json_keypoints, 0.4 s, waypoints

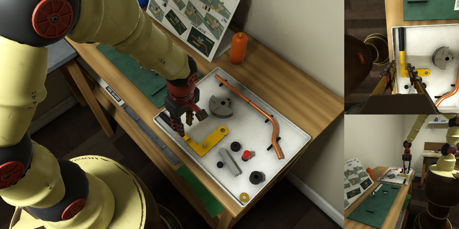R 408 -41 108, 0 0 -100, 98 -18 0, 32. Camera 68 -328 943, 36 35 -86, 61 -79 -7
{"arm": {"points": [408.2, -41.1, 227.6, 381.9, -36.5, 107.7, 433.3, -45.8, 107.5]}}

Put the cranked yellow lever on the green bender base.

{"arm": {"points": [413.8, -40.3, 142.6, 387.4, -35.7, 22.7, 438.9, -45.1, 22.5]}}
